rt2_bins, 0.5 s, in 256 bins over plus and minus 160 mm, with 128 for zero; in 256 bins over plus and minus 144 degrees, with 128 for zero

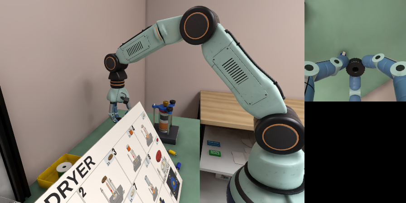R 532 -112 97, 0 0 -100, 96 29 0, 23, tips 0 -19 147, 17 10 146, -17 10 147. Base. Camera 203 543 448, 24 -91 -35, -96 -27 3

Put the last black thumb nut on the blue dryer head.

0 63 94 207 128 128 170 241 128 130 126 125 126 126 131 127 126 128 128 128
